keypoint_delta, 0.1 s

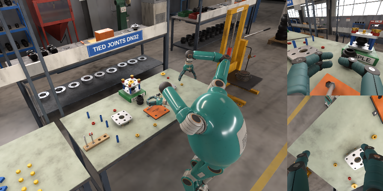R 358 899 1541, 1 100 0, -100 1 -6, 126, tips 0 -75 146, 12 74 147, -12 74 147. L -17 998 1365, -93 11 35, 35 -1 94, 11, tips 0 15 129, 12 -13 130, -12 -13 130. Base. Camera 1111, -3 57 82, 100 5 0

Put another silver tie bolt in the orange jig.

Ri500500500m500500500 L500500500502500504498500495t500502500i500497500m500497500 B500500500
